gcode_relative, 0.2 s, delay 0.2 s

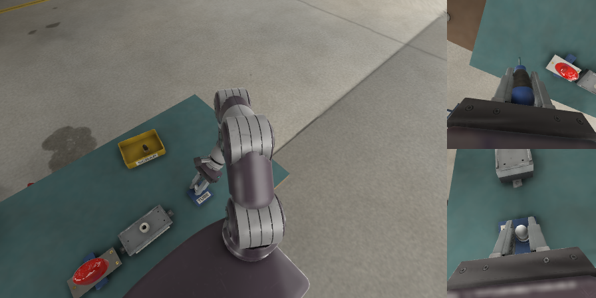R 353 -215 43, 1 73 -68, 100 0 1, 26. L 325 440 256, 5 -1 -100, 30 -96 2, 30. Base. Camera -3 -47 858, 43 -38 -82, -66 -75 0

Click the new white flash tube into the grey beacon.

T1 G91 G1 X-0.1 Y1.2 Z0.1 A0.0 B0.0 C0.0 S1.3
T2 G91 G1 X0.0 Y0.0 Z0.0 A0.0 B0.0 C0.0 S20.9
